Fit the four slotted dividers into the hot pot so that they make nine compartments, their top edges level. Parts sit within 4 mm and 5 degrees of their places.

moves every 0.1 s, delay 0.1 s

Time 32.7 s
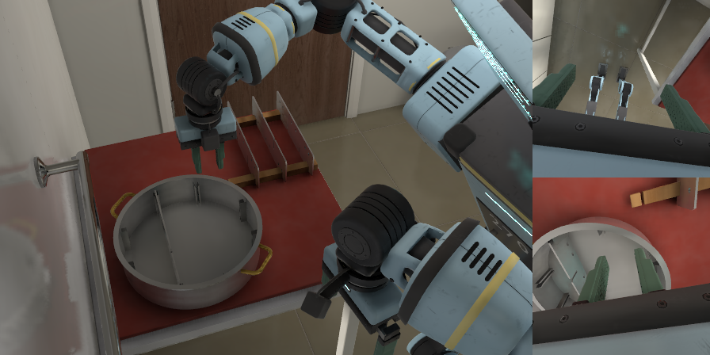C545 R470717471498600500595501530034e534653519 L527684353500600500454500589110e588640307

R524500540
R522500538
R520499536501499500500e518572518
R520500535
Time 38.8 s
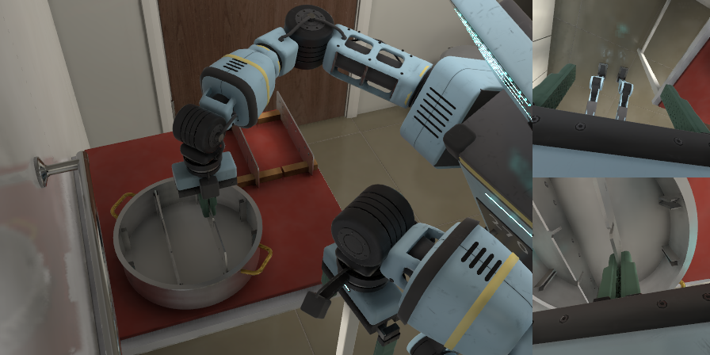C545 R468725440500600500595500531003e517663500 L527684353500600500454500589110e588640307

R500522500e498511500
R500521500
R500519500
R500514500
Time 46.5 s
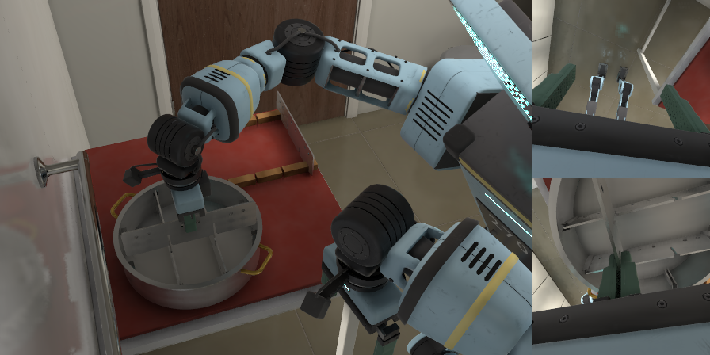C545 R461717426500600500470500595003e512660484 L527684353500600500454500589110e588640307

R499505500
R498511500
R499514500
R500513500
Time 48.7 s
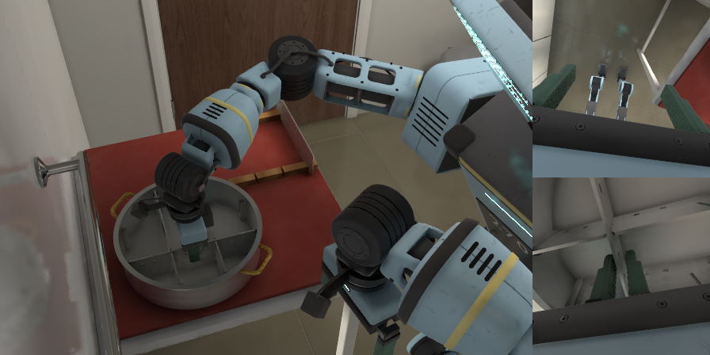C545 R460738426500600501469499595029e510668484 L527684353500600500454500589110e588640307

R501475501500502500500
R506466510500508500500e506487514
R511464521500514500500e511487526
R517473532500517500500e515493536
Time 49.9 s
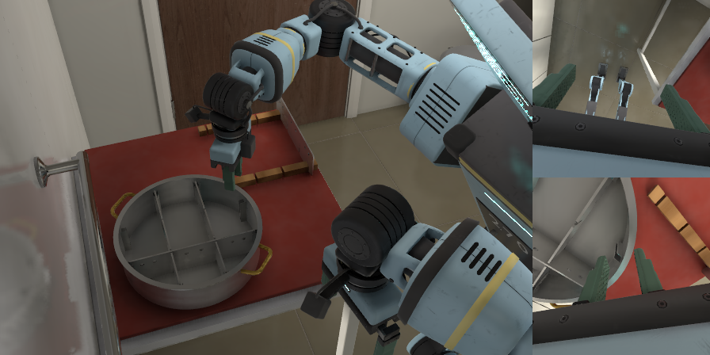C545 R482721464499600500536500593034e533669522 L527684353500600500454500589110e588640307

R520500536500518499500
R520500536500518500500
R520500537500518500500
R520500537500518499500
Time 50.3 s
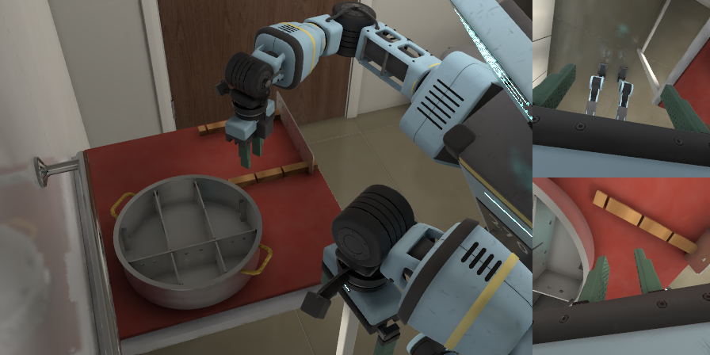C545 R491721480500600500560501580034e547679533 L527684353500600500454500589110e588640307

R520500538501518499500e531519516
R521500538501518500500
R522500540501518500500
R522500540500518500500
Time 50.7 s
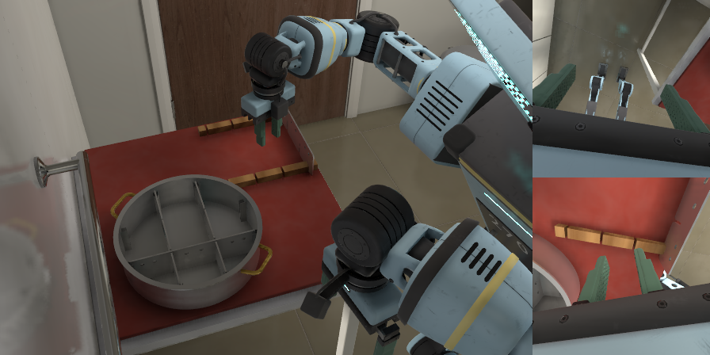C545 R500721497500600500579500561034e562688539 L527684353500600500454500589110e588640307

R523502542500519499500e539511510
R524505543500518499500e542499510
R523507542501517500500e543493509
R518510532501513500500e532494505
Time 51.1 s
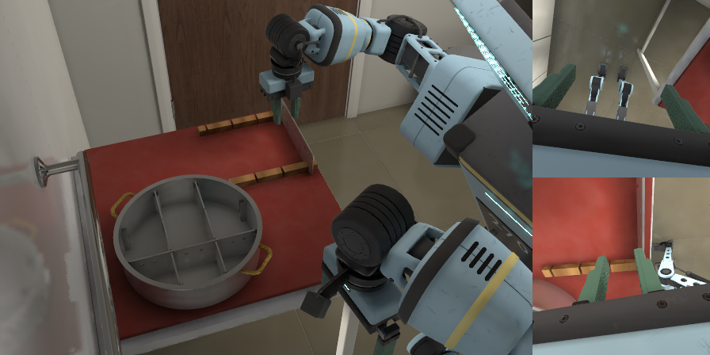C545 R511723516500600500593500537034e580690543 L527684353500600500454500589110e588640307

R511512519500508500500
R505509509
hold
hold
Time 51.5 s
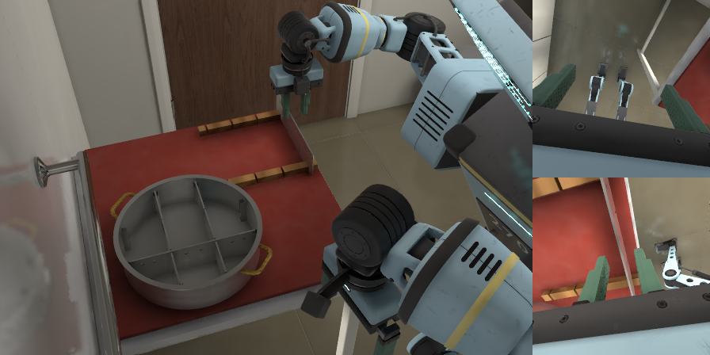C545 R514727521500600500595500530034e586690544 L527684353500600500454500589110e588640307

hold
hold
R499508500
R499516500
R500521501
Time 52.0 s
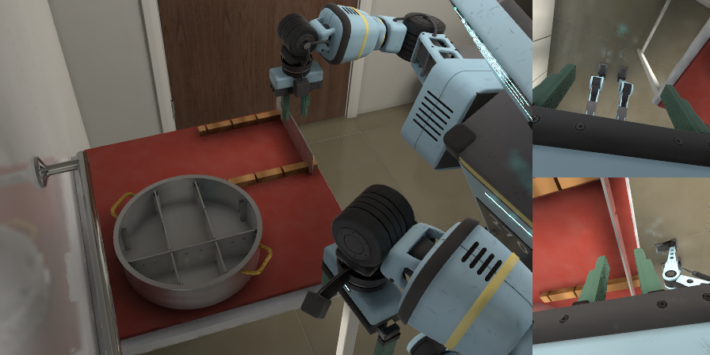C545 R514730521500600500595500531034e586691544 L527684353500600500454500589110e588640307

R500521501500500500490
R500520500
R500516500
R500509500
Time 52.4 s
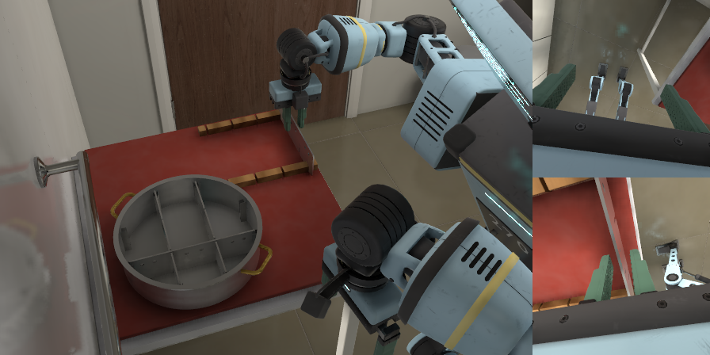C545 R514739521500600500595500531024e587692544 L527684353500600500454500589110e588640307

hold
hold
R500500500500500500476
hold
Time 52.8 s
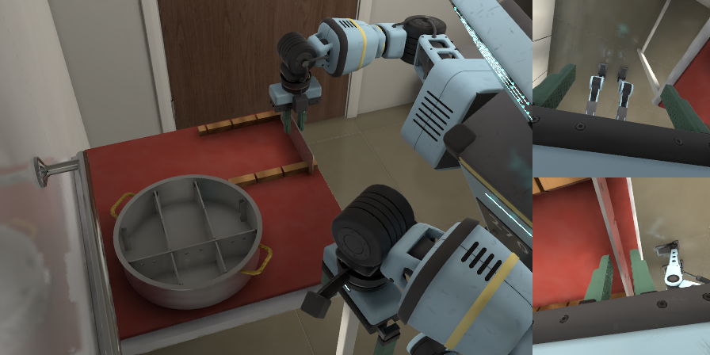C545 R514739521500600500595500531020e587692544 L527684353500600500454500589110e588640307

hold
hold
R500498500
R500489500
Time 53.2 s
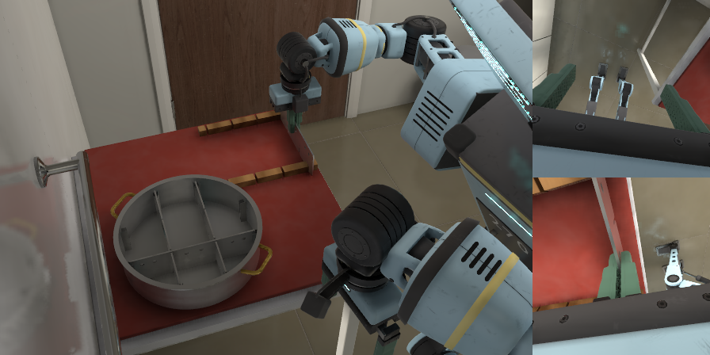C545 R514739521500600500595500531003e587692544 L527684353500600500454500589110e588640307

R499477499
R498464497500495500500
R496455494501489500500e486489501
R490456487501485500500e478478501
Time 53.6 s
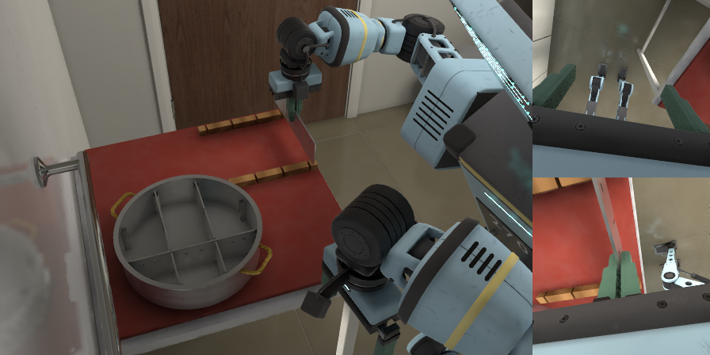C545 R513725520500600500593500538003e584689544 L527684353500600500454500589110e588640307

R483462479500482500500e468480498
R477472473500481499500e463485496
R475482470500482500500
R475490468500482500500
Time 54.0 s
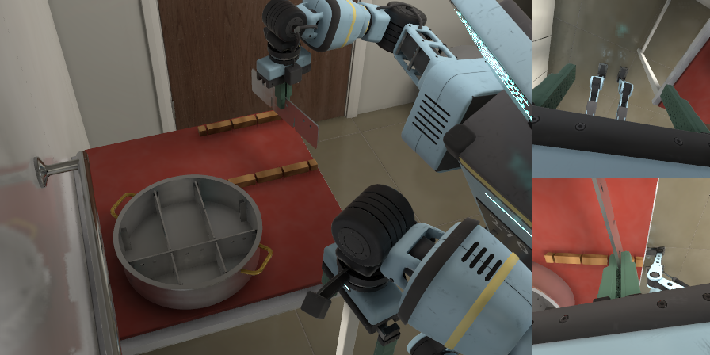C545 R504712509501600500579499562003e569682542 L527684353500600500454500589110e588640307

R474494468500481500500
R474497468500481500500
R475499468499481501500
R476500469499481501500
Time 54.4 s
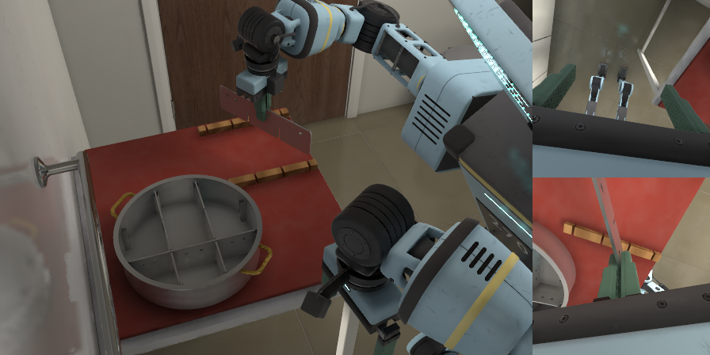C545 R492711495501600500558500581003e553678537 L527684353500600500454500589110e588640307

R476500470500482500500
R475500469500482500500
R475500469500481500500
R475500469500481501500
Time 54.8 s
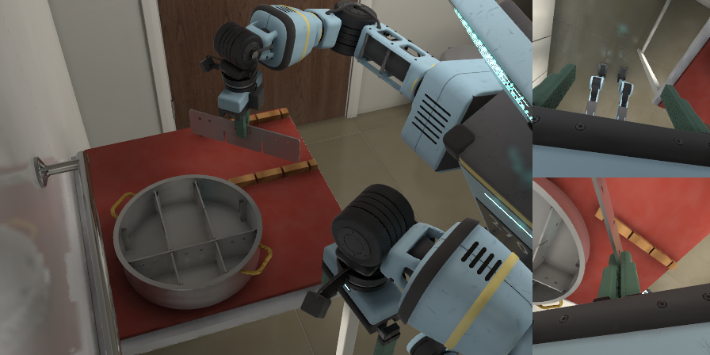C545 R482711481501600500533500594003e540675528 L527684353500600500454500589110e588640307

R475499468500481501500
R475499468500482500500
R474500468500482500500
R473501466500481500500
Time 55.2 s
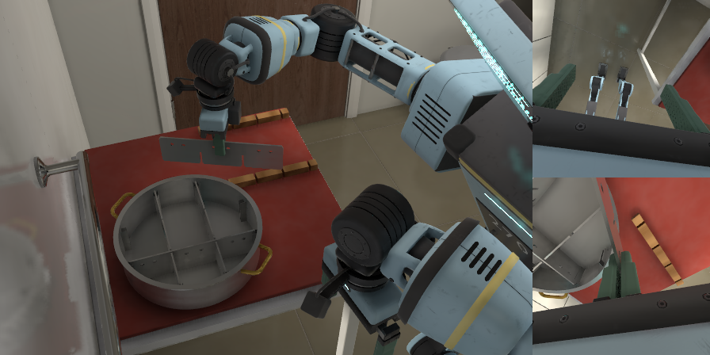C545 R470711467501600500505500600003e528670517 L527684353500600500454500589110e588640307

R472503465500481500500e475489466
R471505464499482501500e477488464
R471508464499483501500e479492463
R478512473500487501500e483501470
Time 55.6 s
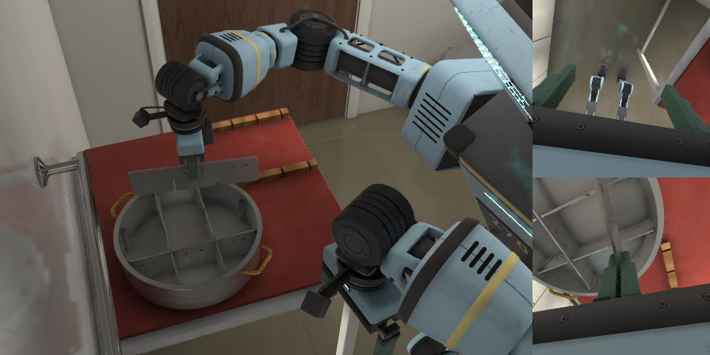C545 R457714450501600500475500597003e517666501 L527684353500600500454500589110e588641307

R486514482500492501500e490504481
R494511493500496500500e496504492
Re499502498
hold
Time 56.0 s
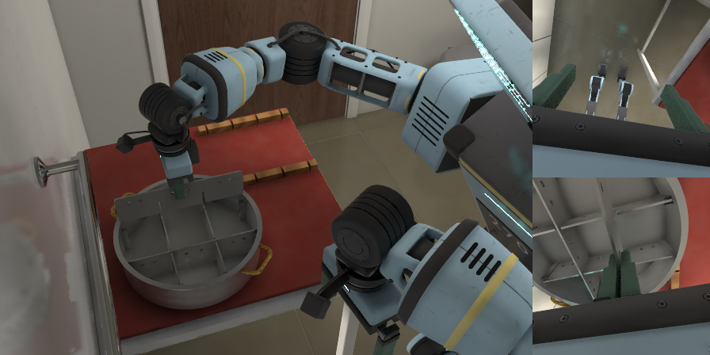C545 R454717447501600500470500595003e514668495 L527684353500600500454500589110e588640307

hold
R499505499
R499511499
R499513500
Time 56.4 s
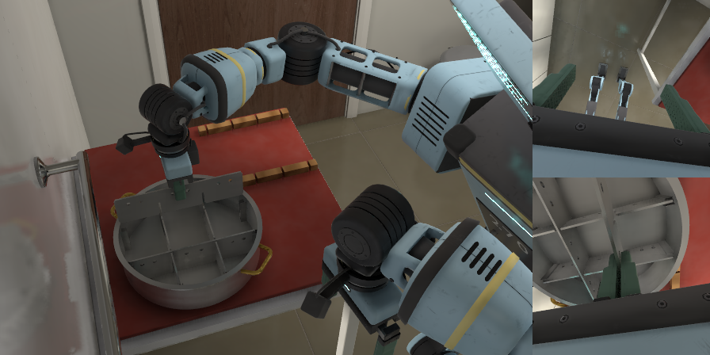C545 R454720447501600500470500595003e514668495 L527684353500600500454500589110e588640307

R500513500
R500516500
R500519500e499500500
R500520500
